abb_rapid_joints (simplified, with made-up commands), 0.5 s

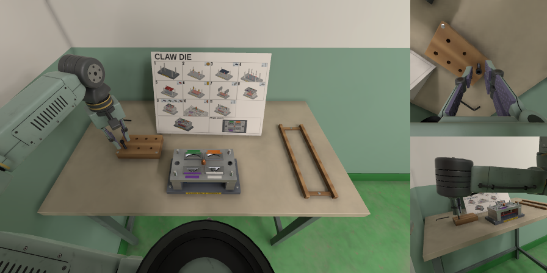R joints -88 97 82 104 81 96 123, 623 284 83, 0 -1 -100, -64 77 0, 25. Torso joints 618. Base. Head 0 49. Camera 234 0 544, 66 0 -76, 0 -100 0
MoveAbsJ [-88.5,96.9,81.8,104.3,80.9,96.0,123.4], v10, fine, tool0;
g_MoveTo 25.1;
Set_torso [617.9];
Set_base [0.0,0.0,0.0];
Set_head [0.1,49.1];

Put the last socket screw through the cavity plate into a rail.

g_MoveTo 0.2;
Set_base [0.1,0.0,0.0];
